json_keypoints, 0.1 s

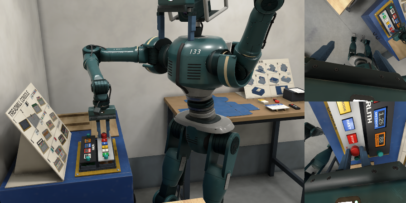R 419 -192 958, -1 0 -100, 82 -57 -1, 24. L 379 172 1385, 0 0 -100, 0 -100 0, 110. Base. Camera 1129 798 1472, -68 -67 -30, -70 72 -2
{"right": {"points": [420.0, -192.2, 1078.4, 401.1, -179.5, 958.5, 437.3, -204.6, 958.3]}, "left": {"points": [379.4, 172.1, 1505.4, 379.5, 107.1, 1385.4, 379.5, 237.1, 1385.4]}, "base": [0.0, 0.0, 0.000]}

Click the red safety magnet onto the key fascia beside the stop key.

{"right": {"points": [419.8, -192.1, 1080.2, 392.6, -173.7, 960.4, 445.7, -210.5, 960.0]}, "left": {"points": [379.0, 172.2, 1505.3, 379.1, 107.2, 1385.3, 379.0, 237.2, 1385.3]}}
